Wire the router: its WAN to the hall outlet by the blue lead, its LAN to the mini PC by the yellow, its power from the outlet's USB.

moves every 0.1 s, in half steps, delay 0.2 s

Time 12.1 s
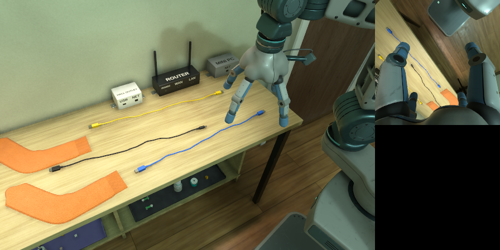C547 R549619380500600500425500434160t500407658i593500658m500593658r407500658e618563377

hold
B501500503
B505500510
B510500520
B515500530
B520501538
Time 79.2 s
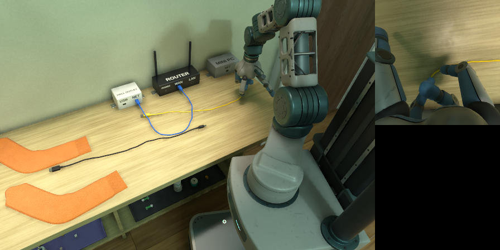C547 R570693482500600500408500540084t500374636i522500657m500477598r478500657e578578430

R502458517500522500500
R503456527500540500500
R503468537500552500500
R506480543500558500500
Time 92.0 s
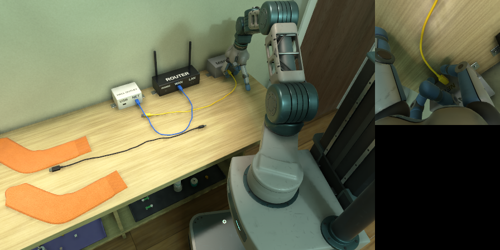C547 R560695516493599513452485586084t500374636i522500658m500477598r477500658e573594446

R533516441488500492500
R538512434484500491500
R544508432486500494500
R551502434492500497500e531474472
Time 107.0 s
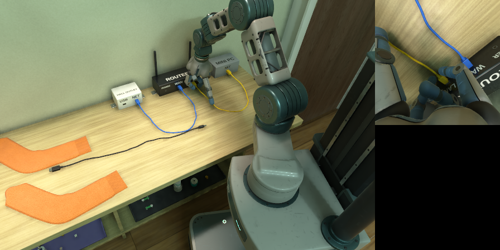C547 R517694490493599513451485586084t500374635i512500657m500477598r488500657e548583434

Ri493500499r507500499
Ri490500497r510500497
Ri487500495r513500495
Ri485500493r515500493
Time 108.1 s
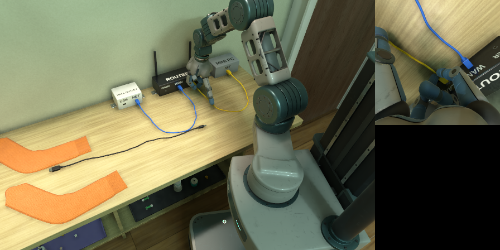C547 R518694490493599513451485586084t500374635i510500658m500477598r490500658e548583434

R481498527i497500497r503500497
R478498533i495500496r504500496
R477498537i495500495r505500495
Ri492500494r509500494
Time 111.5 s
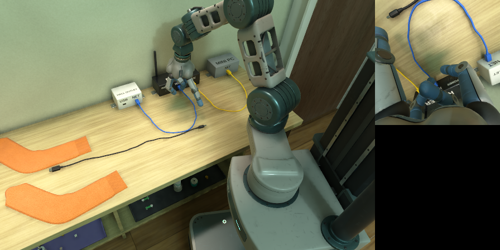C547 R495681465492599509429488569084t500374635i522500657m500477598r478500657e542573418

R407498422497468497500
R408498424499470499500
R407500422499470499500
R407500422497470497500
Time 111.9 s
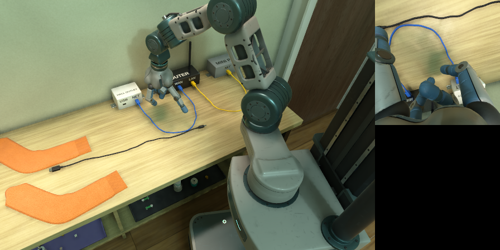C547 R475680448492600505415490551084t500374635i522500657m500477598r478500657e532574413

R407500422499468496500
R407502425500468497500
R405502423499470499500
R405502423499470499500e434530471
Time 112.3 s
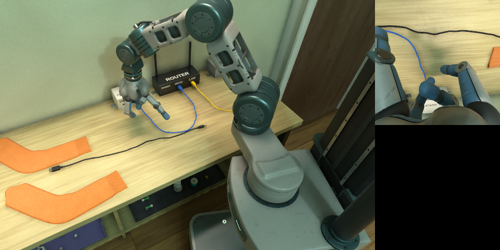C547 R453680429494600502404493528084t500374635i522500657m500477598r478500657e514577405

R407502422499470499500e434532468
R408504424500470497500e430536463
R407506422500470497500
R407510422500468497500
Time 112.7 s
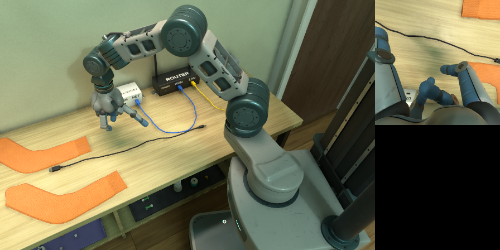C547 R435681415495600500400495509084t500374635i522500657m500477598r478500657e503582400

R408512424500468497500
R408516424501470499500
R408520424500472500500
R411528427500472500500
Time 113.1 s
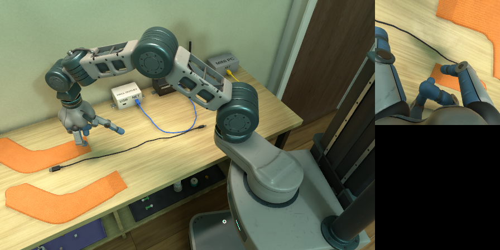C547 R413683396499600500402499483084t500374635i522500657m500477598r478500657e482595388

R418536434501474499500
R441542451501480499500
R466542471501488501500
R486526491
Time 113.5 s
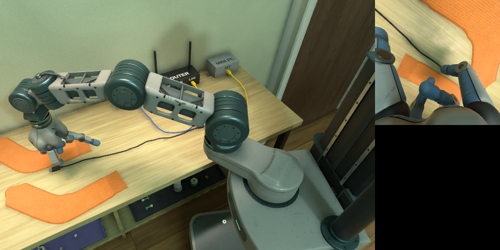C547 R397691382501600500407501464084t500374635i522500657m500477598r478500657e467611377

hold
hold
R499498501500500500500
hold
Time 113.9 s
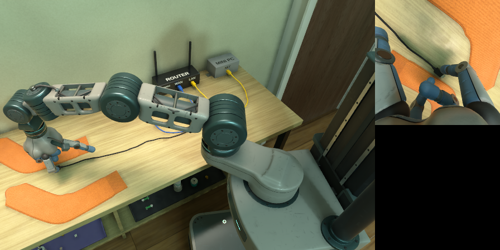C547 R395694381500600500407500463084t500374635i522500657m500477598r478500657e465614375

R500500500
Ri496500500r504500500
hold
Ri496500500r504500500
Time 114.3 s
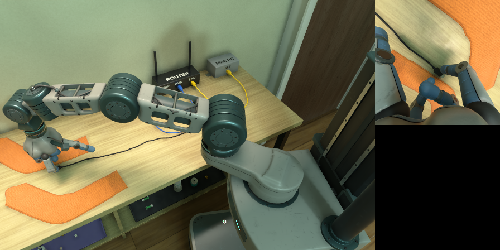C547 R395694381500600500407500463084t500374635i522500657m500477598r478500658e465614375

hold
hold
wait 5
R500506500
R500514500
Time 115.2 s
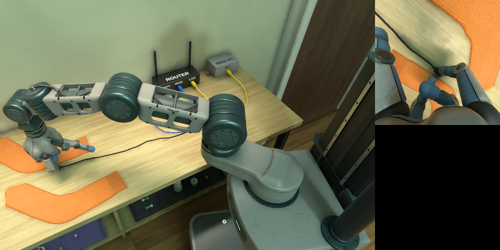C547 R395694381500600500407500463084t500374635i518500657m500477598r482500657e465614375

R500518500
R500516500
R500512500
R500510500
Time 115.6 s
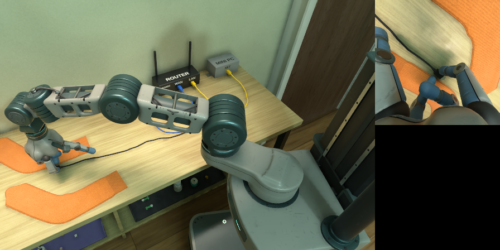C547 R395697381500600500407500463084t500374635i518500657m500477598r482500657e465616375

hold
hold
hold
Ri481500491r520500489
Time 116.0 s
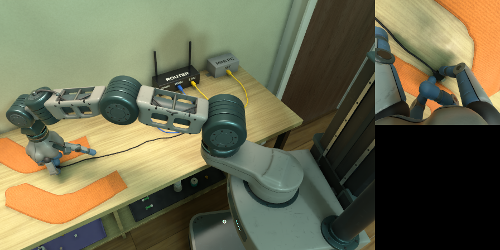C547 R395698381500600500407500463084t500374635i518500657m500477598r482500657e465616375

Ri479500488r521500488
Ri480500488r520500488
Ri481500487r519500487
Ri481500487
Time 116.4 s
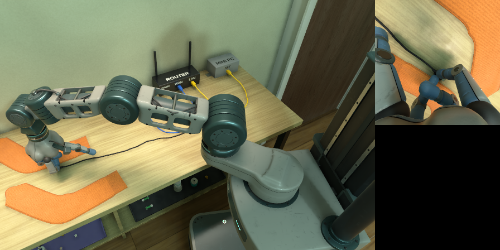C547 R395698381500600500407500463084t500374635i509500654m500477598r491500653e465616375

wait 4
R500494500
R500486500
R500474500
R500468500e505492503
R500476500
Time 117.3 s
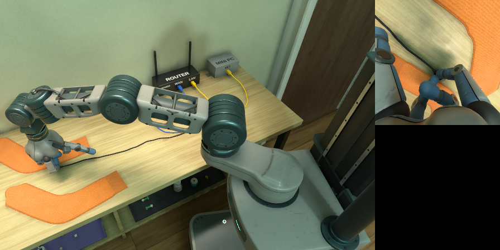C547 R395697381500600500407500463084t500374635i509500654m500477598r491500653e465616375

hold
hold
hold
R511490506500514500500
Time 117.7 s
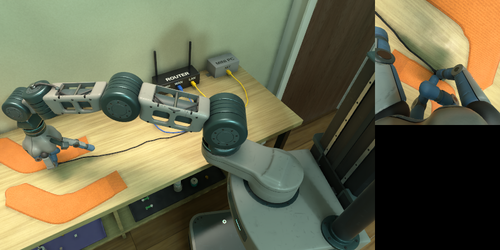C547 R395692381500600500407500463084t500374635i509500654m500477598r491500653e466614376

R522482510500528500500
R535482515500540500500
R539490517500548500500
R540494518500552500500
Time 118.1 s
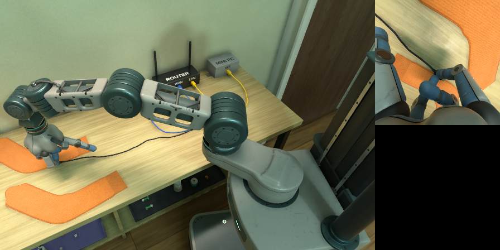C547 R397691382500600500404500472084t500374635i509500654m500477598r491500653e468611377

R543494518499552499500
R543496518499552499500
R540498518500552500500
R540498518500552500500
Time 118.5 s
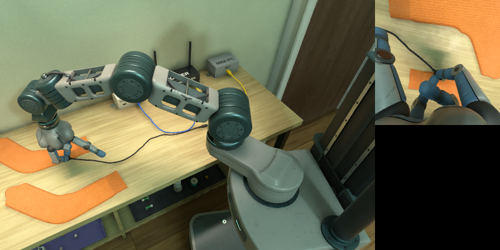C547 R407689387500600500401500514084t500374635i509500654m500477598r491500653e476599382

R541500517500552500500
R541500519499554499500
R541500517499552499500e529480517
R541500519500552500500
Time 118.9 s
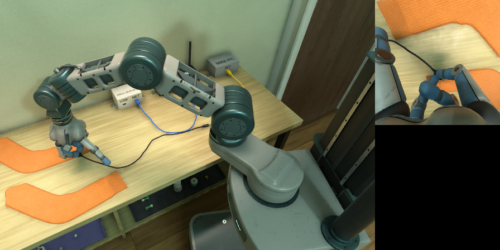C547 R414689390500600501411499546084t500374635i509500654m500477598r491500653e480594384

R541500519500552500500
R541500517500552500500
R541502517499552499500
R543502521499552499500
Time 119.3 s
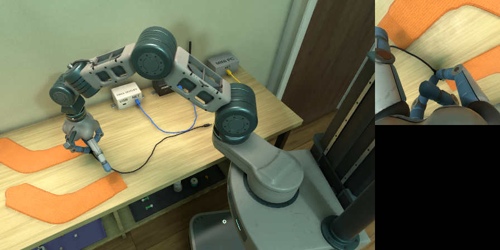C547 R423689394500600500436500577084t500374635i509500654m500477598r491500653e486589387

R544502522500552500500
R545502521500552500500
R547502523500552500500
R548502527500552500500
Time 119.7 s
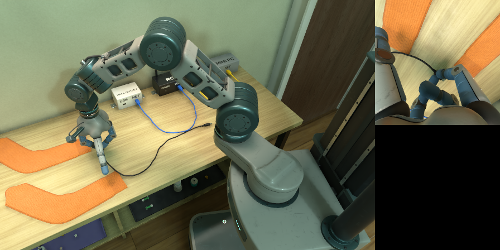C547 R432689398500600500470500595084t500374635i509500654m500477598r491500653e492584389

R552502529500552500500
R555502532499552499500
R557504535499552499500e536486522
R561504539501552499500e542486524
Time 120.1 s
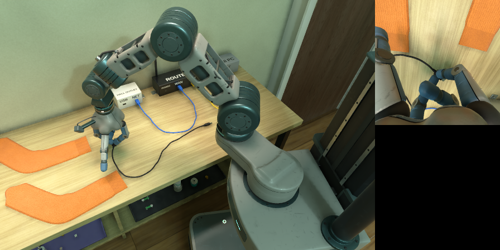C547 R444690404500600500513500599084t500374635i509500654m500477598r491500653e500579393

R568504544501552499500
R578506551500550500500
R581508559500546500500
R584508567500538500500
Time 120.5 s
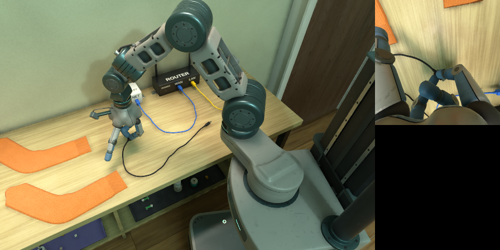C547 R458691413500600500550500587084t500374635i509500654m500477598r491500653e509575399

R581510567499528499500
R566508556499516499500
R548506543500506500500
R524504524
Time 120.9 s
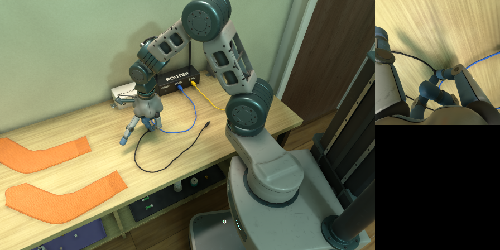C547 R474693425500600500569500572084t500374635i509500654m500477598r491500653e517574404

R508502509501500499500
hold
hold
R500508497
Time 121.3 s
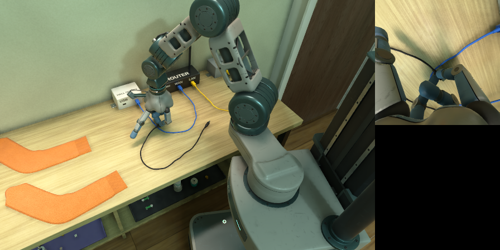C547 R480694431500600500572500570084t500374635i509500654m500477598r491500653e520573408

R499516496
R497516497
R500510500
R500504500
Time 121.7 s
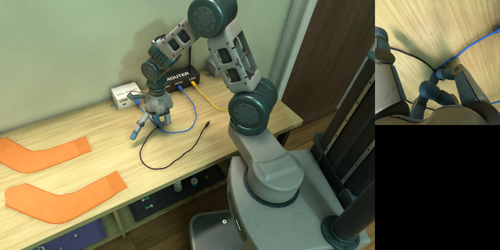C547 R480695431501600500572499570084t500374635i509500654m500477598r491500653e519574408

hold
hold
Ri509500500r491500500
hold
Ri509500500r491500500
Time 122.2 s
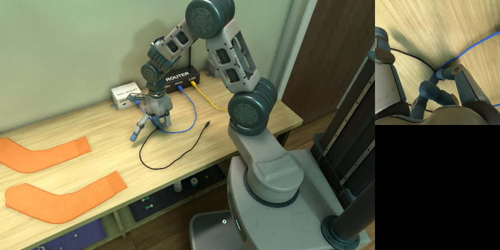C547 R480697431501600500572499570084t500374635i509500654m500477598r491500653e518575408

Ri512500502r488500503
Ri506500503r494500504
Ri502500503r497500504
Ri499500503r501500503
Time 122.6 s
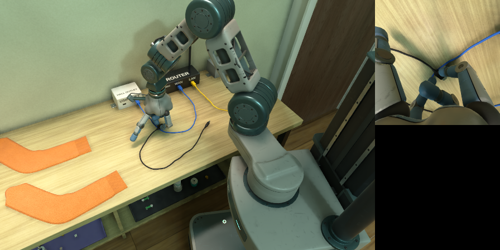C547 R480697431500600500572499570084t500374635i520500654m500477598r480500654e518575408

hold
Ri499500501
hold
Ri499500500
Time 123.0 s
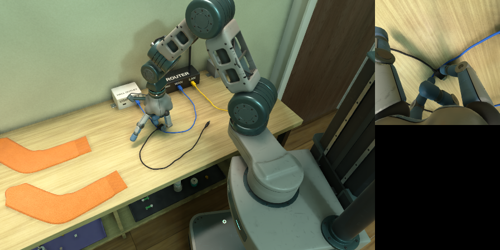C547 R480697431500600500572499570084t500374635i521500657m500477598r479500657e518575408

hold
R499500499
R489502491499494501500
R483504483499490501500
R487508488500492500500
R496510496
hold
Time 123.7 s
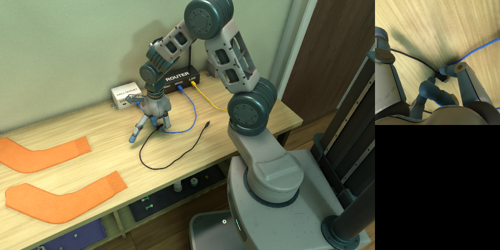C547 R477697428500600500568500573084t500374635i520500657m500477598r480500658e516575408

hold
hold
Ri495500500r505500500
hold
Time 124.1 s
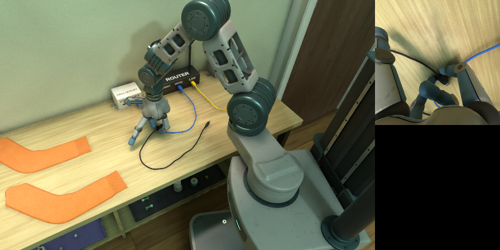C547 R477698428500600500568500573084t500374635i520500657m500477598r480500658e516576408

Ri495500500r505500500
Ri494500499r507500499
Ri493500498r507500498
Ri492500498r508500498
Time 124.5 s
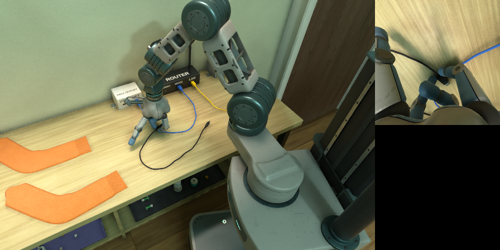C547 R477698428500600500568500573084t500374635i514500657m500477598r486500658e516576408

Ri493500498r507500498
Ri492500498r509500497
Ri491500496r510500495
Ri489500495r512500493
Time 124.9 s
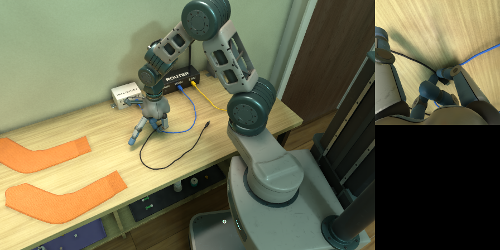C547 R477698428500600500568500573084t500374635i510500657m500477598r490500657e516576408

Ri488500493
Rr512500493
hold
hold
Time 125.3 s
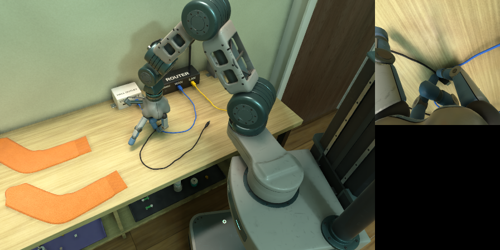C547 R477698428500600500568500573084t500374635i510500657m500477598r491500657e516576408

R500498500
R500490500
R500482500
R499474499
R499472499
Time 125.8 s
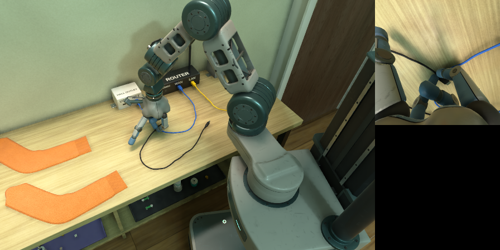C547 R477697428500600500568500573084t500374635i510500657m500477598r491500657e517575407

R500480500
hold
hold
hold
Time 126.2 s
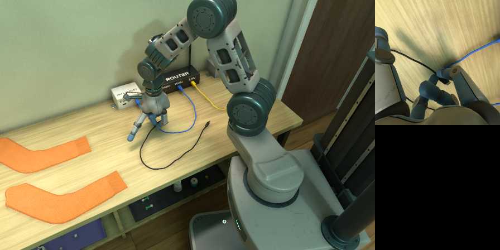C547 R477693428500600500568500573084t500374635i510500657m500477598r491500657e519573406

R490490504500488500500
R480480507501472499500
R470482511503460500500
R465490512503452500500
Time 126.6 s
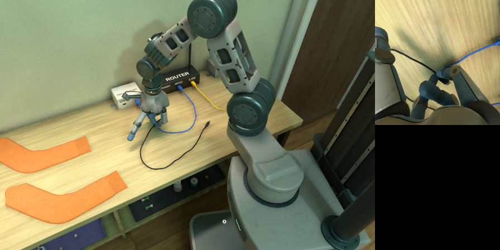C547 R475690429500600500561500580084t500374635i510500657m500477598r491500657e519573406

R465496515501450499500e485518508
R465500515501448499500
R465502515503448500500
R462502515503450500500
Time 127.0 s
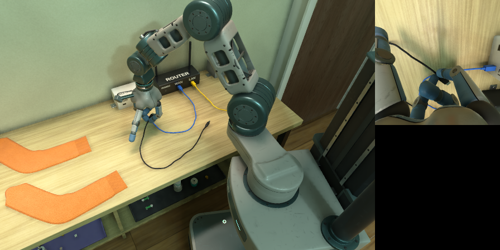C547 R469689432501600502533498595084t500374635i510500657m500477598r491500657e517575406

R464504516503450500500
R462504518503450500500
R462504518503448500500
R462506518503448500500
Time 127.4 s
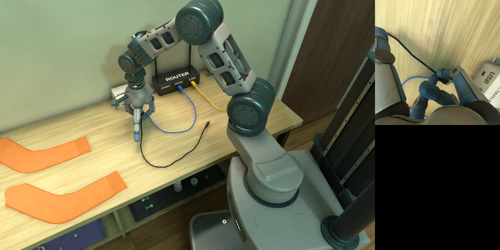C547 R461690435500600503495497600084t500374635i510500657m500477598r491500657e512579408

R460512527503452503500
R458518537503460503500
R463518543501476501500
R471512542
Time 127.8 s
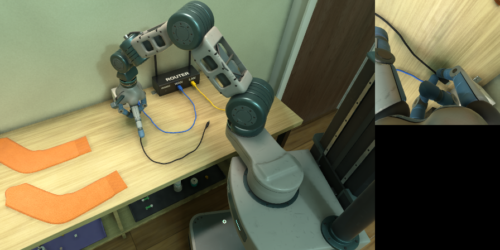C547 R451692441497600505457495590084t500374635i510500657m500477598r491500657e505585411

R484504527
R496502511
hold
R500500500
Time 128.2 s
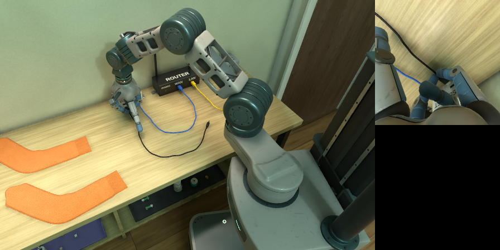C547 R448694447497600504453495588084t500374635i510500657m500477598r491500657e502590414

hold
R497498505
R494498511500498500500
R492500512
R494500511
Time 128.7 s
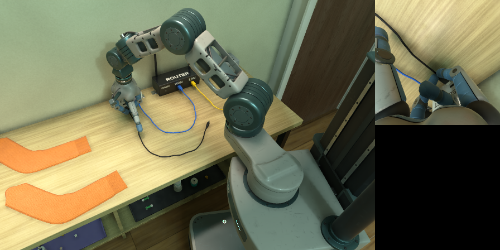C547 R447694448497600505454494588084t500374635i510500657m500477598r491500657e502590414

R494500511
R495500512
R493500517
R493498522
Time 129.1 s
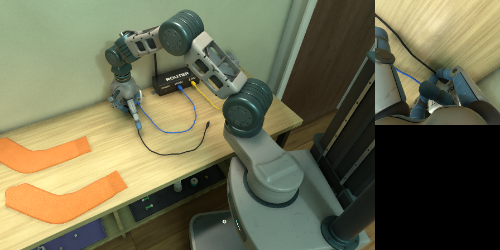C547 R446694450497600504453495588084t500374635i510500657m500477598r491500657e500592416

R491498526
R490498531i495500497r507500496
R488498532i496500498r508500495
R488496535r507500496
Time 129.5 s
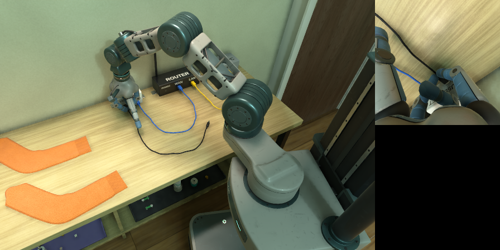C547 R445694451498600503452496587084t500374635i510500657m500477598r491500657e499594417

R492498531
hold
hold
R496498520
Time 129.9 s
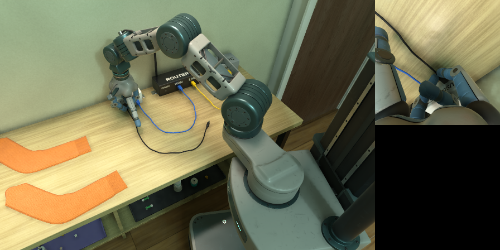C547 R445694453498600503451497587084t500374635i511500657m500477598r491500656e499595417

R499498511
R500500503
R500500497
R500500494e506500498
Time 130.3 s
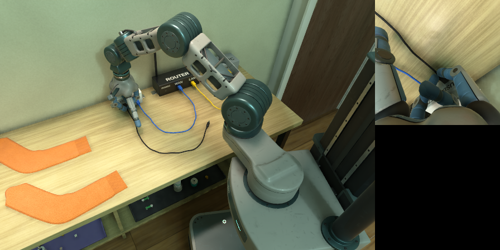C547 R445694452497600504452495588084t500374635i511500658m500477598r492500656e500593417

R503500495
R503500495i495500498r505500497
R500500494r504500498
Rr502500499
